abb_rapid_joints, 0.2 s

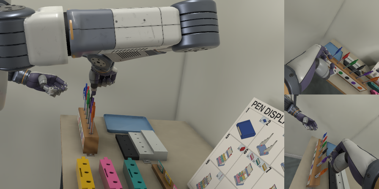R joints 103 34 -113 122 35 -39 81, 494 29 962, 16 26 -95, 72 63 29, 0, tips 21 44 80, 18 45 124, 7 43 75, -10 40 66, -22 39 60. L joints 23 72 -47 101 164 -18 -23, 537 262 900, 12 -93 -34, -99 -13 0, 7, tips 18 -31 106, 18 -63 108, 6 -44 74, -10 -41 66, -22 -39 60. Torso joints 661. Camera -258 -826 1245, 73 64 -23, 68 -73 13
T_ROB_R: MoveAbsJ [102.6,34.1,-112.7,122.5,34.9,-39.3,81.0], vmax, fine, tool0;
T_ROB_R: g_MoveTo 0.0;
T_ROB_R: Set_thumb [21.2,43.9,80.2];
T_ROB_R: Set_index [17.6,45.4,123.6];
T_ROB_R: Set_middle [6.6,43.2,74.6];
T_ROB_R: Set_ring [-10.1,40.3,66.1];
T_ROB_R: Set_little [-22.2,38.7,60.1];
T_ROB_L: MoveAbsJ [22.6,72.5,-46.6,101.3,163.8,-18.0,-22.7], vmax, fine, tool0;
T_ROB_L: g_MoveTo 6.8;
T_ROB_L: Set_thumb [17.6,-31.4,106.1];
T_ROB_L: Set_index [18.0,-62.7,108.1];
T_ROB_L: Set_middle [6.3,-43.6,73.9];
T_ROB_L: Set_ring [-9.9,-40.6,65.9];
T_ROB_L: Set_little [-21.7,-38.7,59.9];
Set_torso [660.9];

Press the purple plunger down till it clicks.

T_ROB_R: MoveAbsJ [101.4,33.3,-112.4,121.5,33.8,-39.4,81.3], vmax, fine, tool0;
T_ROB_R: Set_thumb [21.3,44.5,79.9];
T_ROB_R: Set_index [17.3,47.4,124.5];
T_ROB_R: Set_middle [6.6,43.2,74.5];
T_ROB_R: Set_ring [-10.1,39.9,66.2];
T_ROB_R: Set_little [-22.3,38.7,60.5];
T_ROB_L: g_MoveTo 7.2;
T_ROB_L: Set_thumb [17.8,-31.0,106.7];
T_ROB_L: Set_index [18.0,-62.9,108.2];
T_ROB_L: Set_middle [6.3,-43.7,74.0];
T_ROB_L: Set_ring [-9.9,-40.7,66.0];
T_ROB_L: Set_little [-21.4,-38.6,59.8];
